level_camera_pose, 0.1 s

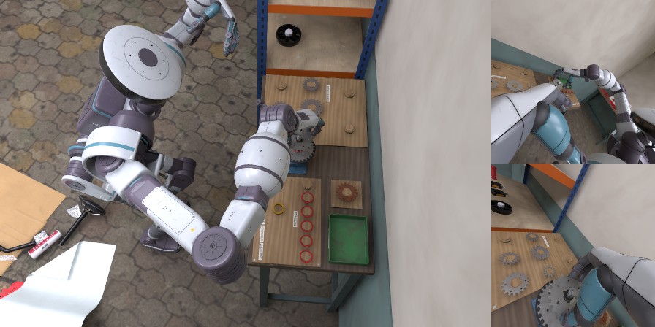R 158 1361 845, 0 100 0, 86 0 51, 73, tips 21 10 153, 34 101 155, 9 105 155. L -150 1190 1128, -52 32 -80, -86 -20 48, 119, tips 21 14 152, 30 -130 154, 6 -130 154. Base. Camera 2341, -2 88 48, 100 2 0
R540840461500600500586500551073t500500500i500500500m500500500 L463798532448532420414480548119t500500500i500500500m500500500 B500500500

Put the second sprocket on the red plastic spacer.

R540843461500600500586500551058t502523498i499490499m500488498
